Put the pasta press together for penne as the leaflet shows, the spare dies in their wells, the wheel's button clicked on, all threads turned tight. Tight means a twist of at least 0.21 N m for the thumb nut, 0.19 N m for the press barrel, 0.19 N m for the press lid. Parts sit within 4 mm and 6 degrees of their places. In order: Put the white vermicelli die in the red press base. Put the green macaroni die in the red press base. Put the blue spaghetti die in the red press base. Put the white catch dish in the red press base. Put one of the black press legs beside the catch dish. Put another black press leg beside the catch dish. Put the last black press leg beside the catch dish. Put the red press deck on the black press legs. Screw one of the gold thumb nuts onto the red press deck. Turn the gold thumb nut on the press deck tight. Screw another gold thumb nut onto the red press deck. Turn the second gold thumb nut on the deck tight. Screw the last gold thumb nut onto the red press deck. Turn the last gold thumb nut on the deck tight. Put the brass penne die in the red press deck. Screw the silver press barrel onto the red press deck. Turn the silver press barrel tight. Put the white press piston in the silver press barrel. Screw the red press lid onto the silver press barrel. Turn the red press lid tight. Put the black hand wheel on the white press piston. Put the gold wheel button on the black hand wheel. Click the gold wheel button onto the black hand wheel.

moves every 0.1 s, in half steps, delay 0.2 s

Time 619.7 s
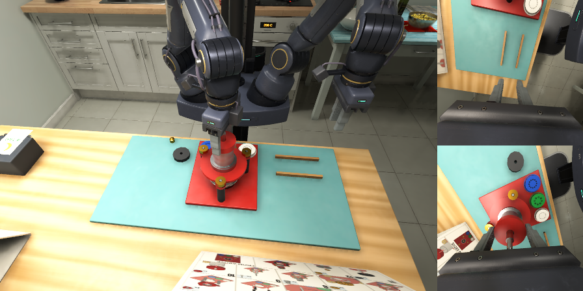C547 R499612354500600500559500581065e477532426 L573606364500600500503500600028e597531437

hold
hold
hold
R499498504500450500500
R497498504500400500500
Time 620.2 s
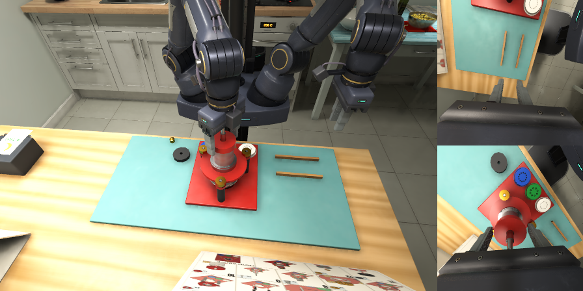C547 R499612353500600500569500572076e478532426 L573606364500600500503500600028e597531437

R498498502500380500500
R498498502500378500500
R500498502500376500500
R498498502500374500500
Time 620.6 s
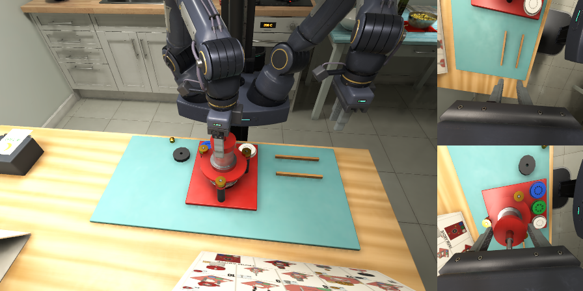C547 R499612353500600500498500600076e472532424 L573606364500600500503500600028e597531437

R500498502500374498500
R498498502500376498500
R498498502500378500500
R500498502500374500500
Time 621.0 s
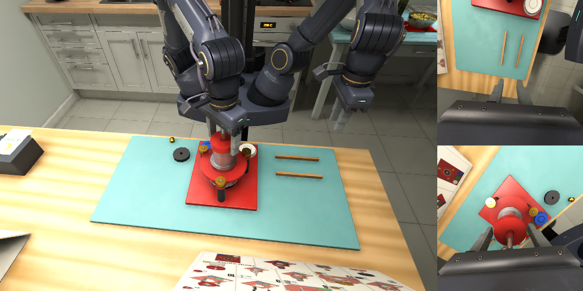C547 R499612353500600500421500561076e465533422 L573606364500600500503500600028e597531437

R500498502500374500500
R498498502500376500500
R497498504498374500500
R499498504500374500500
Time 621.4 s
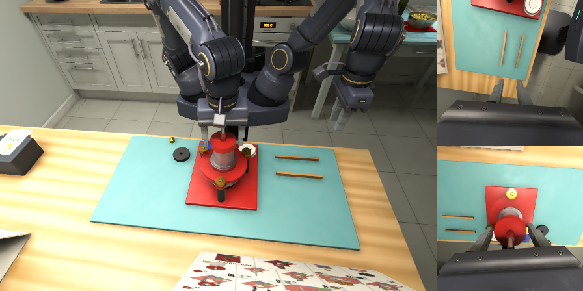C547 R499612353500600500403500475076e459535419 L573606364500600500503500600028e597531437

R499500504500374500500
R498500502500376500500
R498500502500374500500
R500498502500376500500
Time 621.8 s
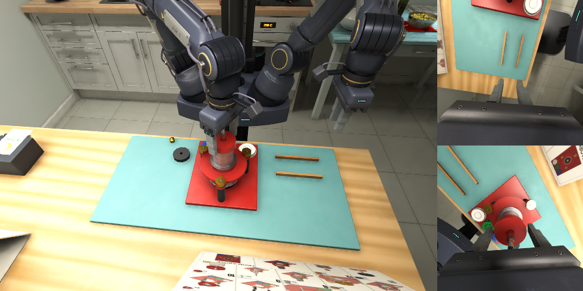C547 R499612353500600500460500408076e454537416 L573606364500600500503500600028e597531437

R500498502500376500500
R498498502498384500476
R498500502498426500500
R499500504500472500500
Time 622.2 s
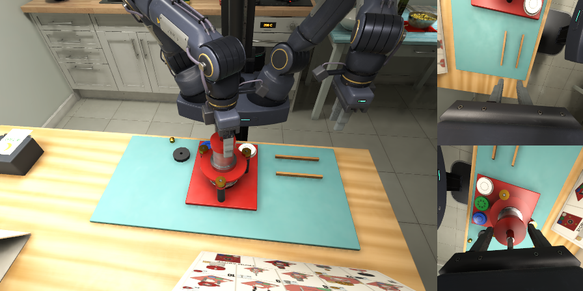C547 R499611353500600500545500411076e450539413 L573606364500600500503500600028e597531437

hold
hold
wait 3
R500498502500550500500
R500498502500600500500
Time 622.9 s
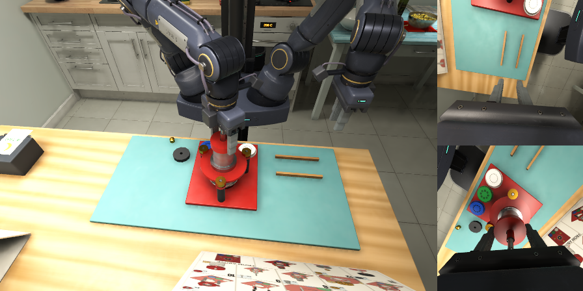C547 R499612353500600500556500417065e449540413 L573606364500600500503500600028e597531437

R500498502500622500500
R500498502500622500500
R500498502500626500500
R500498502500624498500
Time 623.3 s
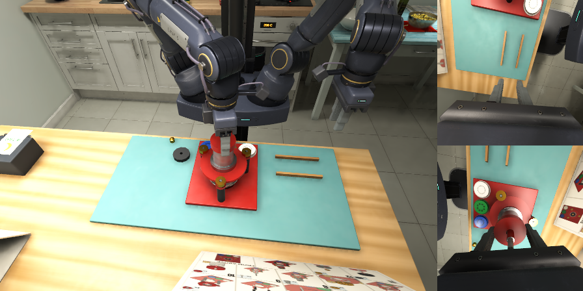C547 R499612353500600500491500400065e453537416 L573606364500600500503500600028e597531437

R500498502500626498500
R500498502500624500500
R500498502500626500500
R500498502500624500500
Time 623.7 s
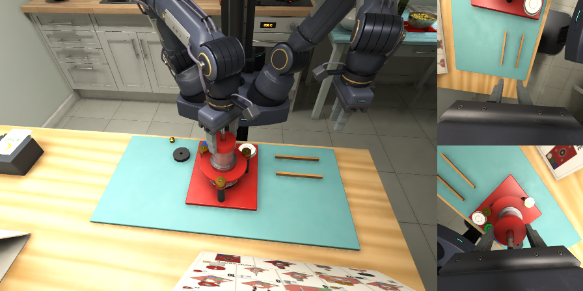C547 R499612353500600500416500445065e458535418 L573606364500600500503500600028e597531437

R500498502500626500500
R500498502498624500500
R498498502498624500500
R498498502500626500500
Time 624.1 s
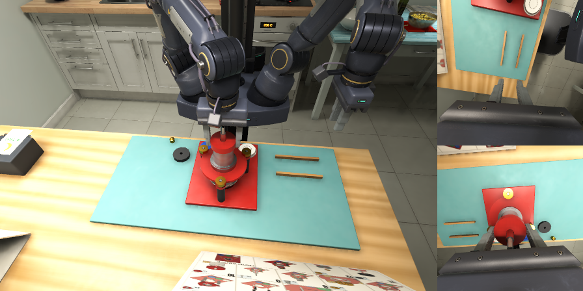C547 R499612353500600500405500531065e464533421 L573606364500600500503500600028e597531437

R498498502498628500500
R498498502498626500500
R498498502500624500500
R498498502500626500500
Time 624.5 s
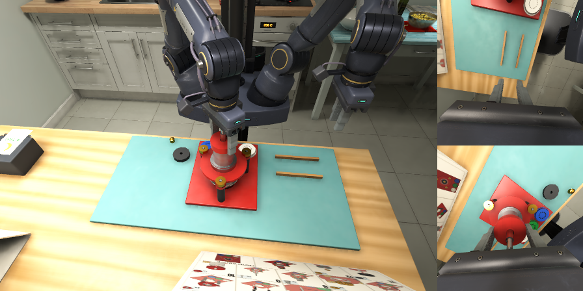C547 R499612353500600500465500594065e470532424 L573606364500600500503500600028e597531437

R498498502498624500500
R498498502500616500511
R498498502500576500500
R498498502498530500500
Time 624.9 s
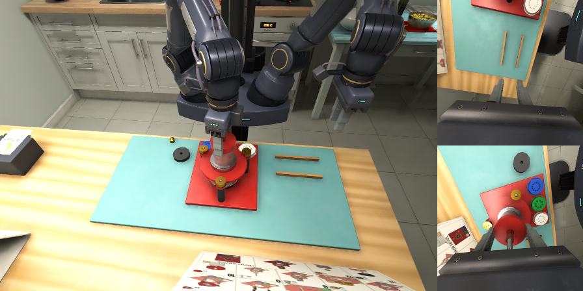C547 R499612353500600500551500586065e477532426 L573606364500600500503500600028e597531437

hold
R499498504
hold
hold
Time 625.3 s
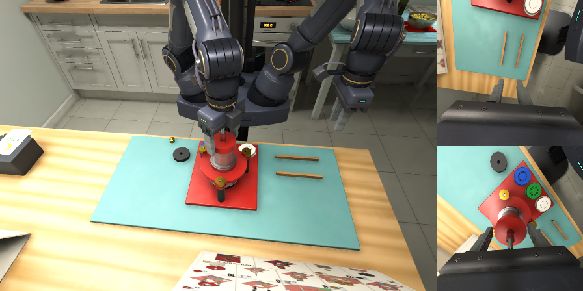C547 R499612353500600500569500572076e478532427 L573606364500600500503500600028e597531437

hold
R498498502500450500500
R498498502500400500500
R498498502500376500500
R497500504500376500500
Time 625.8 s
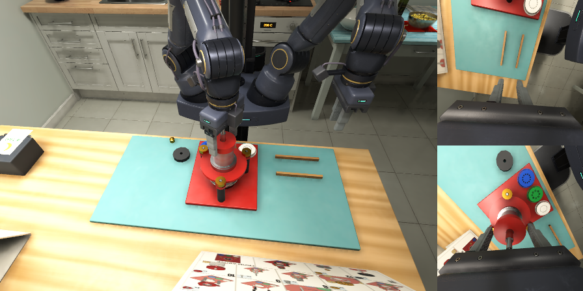C547 R499612353500600500541500591076e475532426 L573607364500600500503500600028e597531437

R497500504500376500500
R498498502500376500500
R500498502500374500500
R500498502500376500500
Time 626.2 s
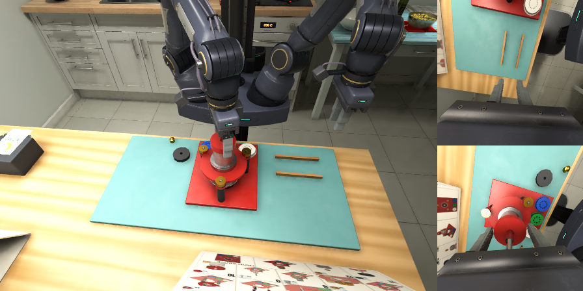C547 R499612353500600500454500589076e468533423 L573606364500600500503500600028e597531437

R499498504500374500500
R497498504500376500500
R497500504500376500500
R498500502500378500500
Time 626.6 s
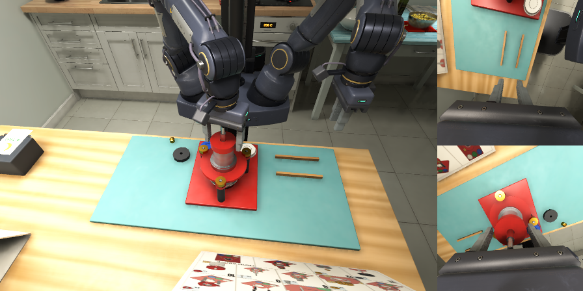C547 R499612353500600500402500519076e462534420 L573606364500600500503500600028e597531437

R498498502500378500500
R500498502500374500500
R500500502500376500500
R498500502500376500500
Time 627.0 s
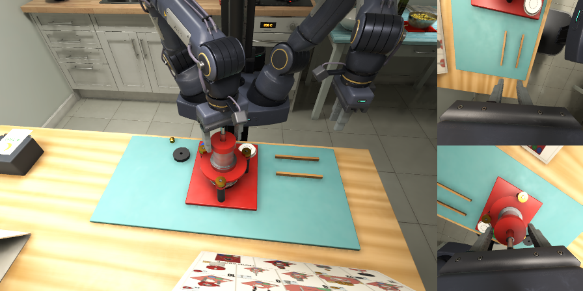C547 R499612353500600500424500435076e457536418 L573606364500600500503500600028e597531437

R498498502500378500500
R499498504500376500500
R499500504500376500500
R500500502500386500476
